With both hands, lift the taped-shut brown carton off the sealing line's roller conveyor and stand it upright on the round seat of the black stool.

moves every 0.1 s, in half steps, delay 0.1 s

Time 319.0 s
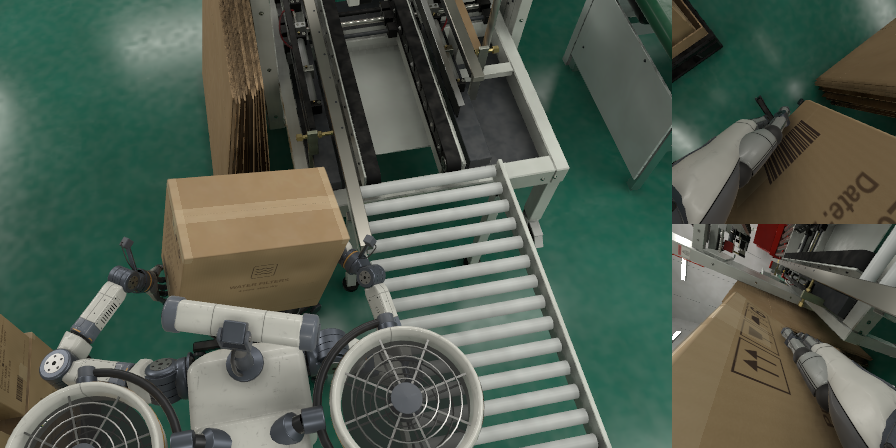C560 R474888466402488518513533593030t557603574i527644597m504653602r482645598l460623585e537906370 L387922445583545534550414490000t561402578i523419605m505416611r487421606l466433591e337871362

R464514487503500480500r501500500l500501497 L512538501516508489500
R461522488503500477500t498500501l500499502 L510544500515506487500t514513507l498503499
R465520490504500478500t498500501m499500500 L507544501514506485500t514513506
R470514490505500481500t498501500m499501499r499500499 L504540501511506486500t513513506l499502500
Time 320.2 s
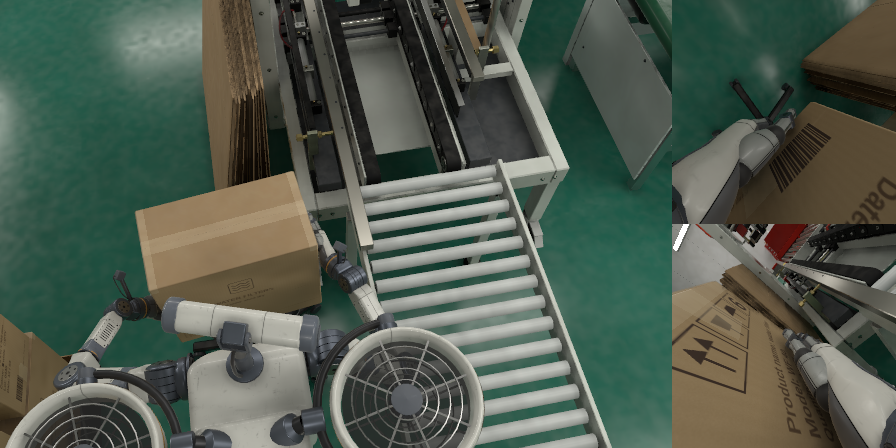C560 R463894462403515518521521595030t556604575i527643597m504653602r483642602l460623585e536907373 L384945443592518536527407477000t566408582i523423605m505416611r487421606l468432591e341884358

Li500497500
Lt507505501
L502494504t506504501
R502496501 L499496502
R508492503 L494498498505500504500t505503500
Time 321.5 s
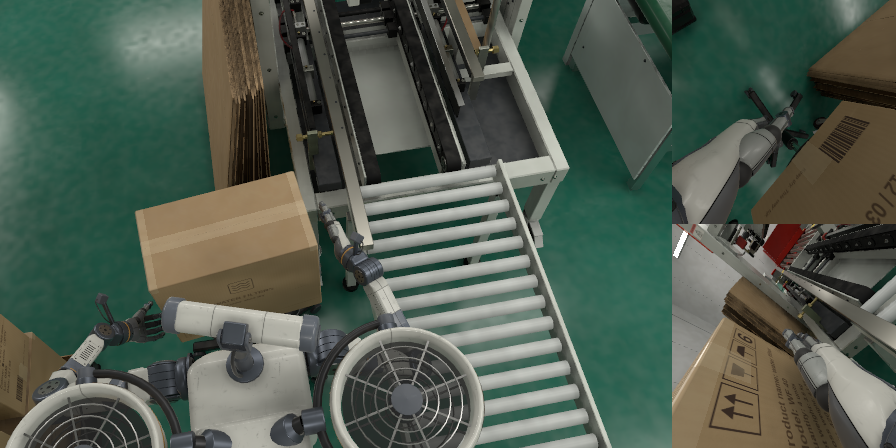C560 R475882463403513520523522595030t556604575i527643597m504653602r482642602l460623585e542900374 L373942424590522538533410473000t564404580i523420605m505416611r487421606l468432591e337871345

R533464490501504498500 L488448443504502501500
R525472494501504498500 L492460458e501432493
R519478495 L494468468503502500500e505460481
R518480493500502500500 L495470471504500498500e507472468
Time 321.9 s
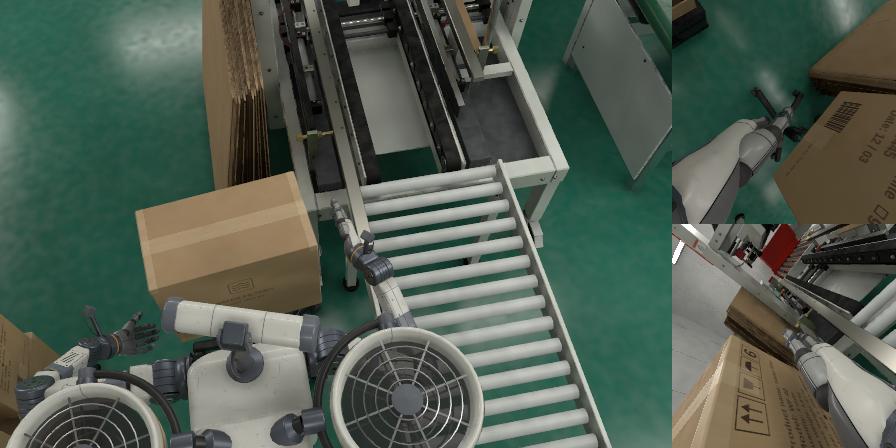C560 R482875461404514524527521594030t556604575i527643597m504653602r482642602l460623585e546897371 L371931411590522538534411470000t564404580i523420605m505416611r487421606l468432591e335849340

R515484494500502500500 L495474471e508476471
R511486496500502500500 L497480478e507482475
L499490489e504492485
R503498500 Le501498498
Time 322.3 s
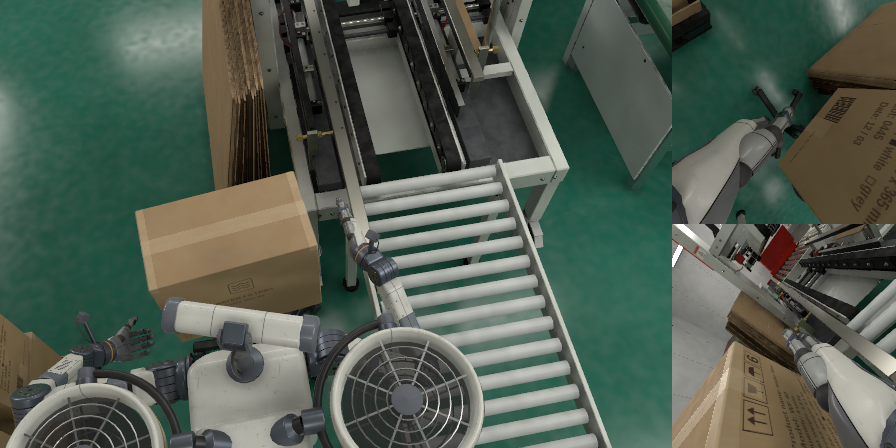C560 R485872460404514525528522594030t556604575i527643597m504653602r482642602l460623585e546896370 L370927407590521539534411469000t564404580i523420605m505416611r487421606l468432591e337845334

hold
hold
hold
hold
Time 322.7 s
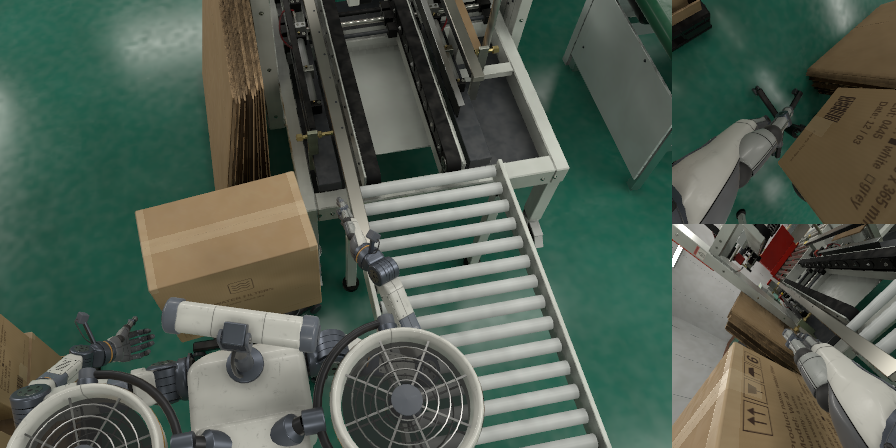C560 R485872460404514525528522594030t556604575i527643597m504653602r482642602l460623585e546896370 L370927407590521538534411469000t564404580i523420605m505416611r487421606l468432591e337845335

hold
hold
hold
hold
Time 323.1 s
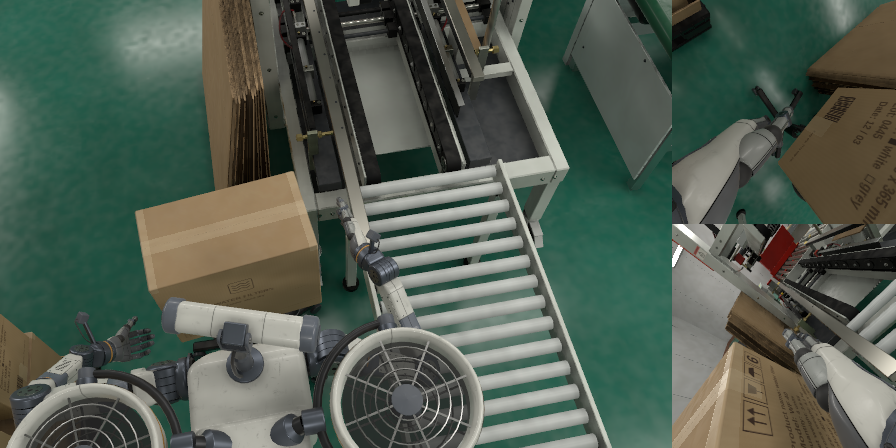C560 R485872460404514525528522594030t556604575i527643597m504653602r482642602l460623585e546896370 L370927407590521538533411469000t564404580i523420605m505416611r487421606l468432591e337845335

hold
hold
hold
hold
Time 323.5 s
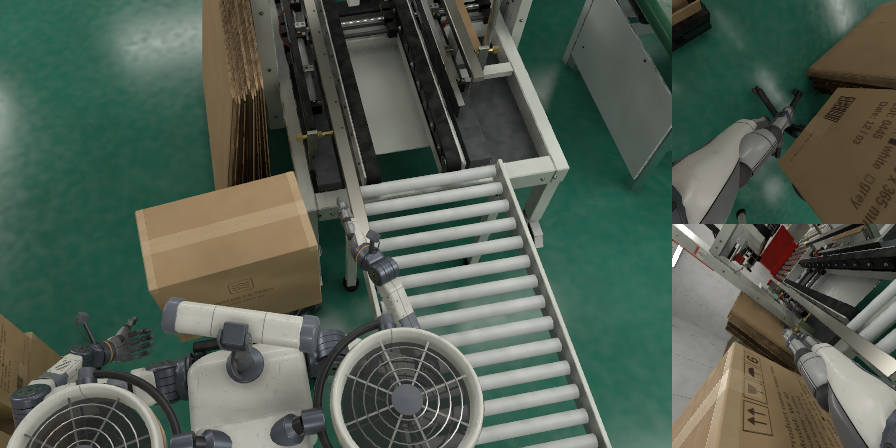C560 R485872460404514525528522594030t556604575i527643597m504653602r482642602l460623585e546896370 L370927407590521538533411469000t564404580i523420605m505416611r487421606l468432591e337845335

done
